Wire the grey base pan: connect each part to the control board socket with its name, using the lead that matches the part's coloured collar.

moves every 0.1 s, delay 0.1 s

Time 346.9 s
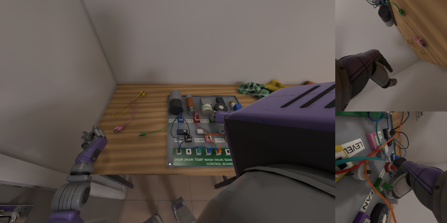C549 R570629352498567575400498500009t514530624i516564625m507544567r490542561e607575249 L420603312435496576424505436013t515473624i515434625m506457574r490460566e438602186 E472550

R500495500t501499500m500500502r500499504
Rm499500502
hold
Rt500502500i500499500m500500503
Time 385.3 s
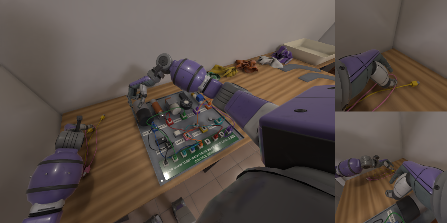C549 R464593340482573434404500526012t515528624i515566625m506544574r490540566e555567323 L391627337507574567599500490014t515474625i515434625m506457574r490460566e424598228 E472550

R474512481500501500500 L493444519500496500500e491483530
R470515477 L490440516500495500500e488480530
R467517474 L489437515500495500500e489477532
R465520473500501500500 L489438513500494499500e491476533
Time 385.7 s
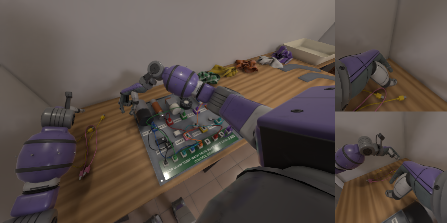C549 R454597333481573434404500527012t515528624i515566625m506544574r490540566e549571322 L388604345503573568600500495013t515473625i515434625m506457574r490460566e421592240 E472550

R465518473 L489438511500494500500e491472532
R464521472 L488439510500494500500e491469532
R464521472500501500500 L487439509500494500500
R463524470 L486438509500494500500
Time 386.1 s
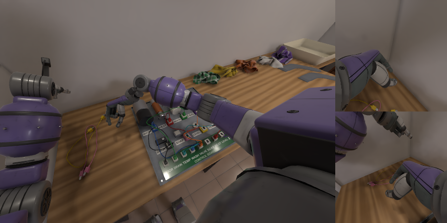C549 R439605322481573434404500527012t515528624i515566625m506544574r490540566e540575319 L383578350498573568600500504013t515473625i515434625m506457574r490460566e417581253 E472550

R463524471 L487438508500493500500e490456528
R462527470 L487439508500493500500e487450523
R461531468501501500500 L485439507500492500500e490448522
R465532470 L487446505500493501500
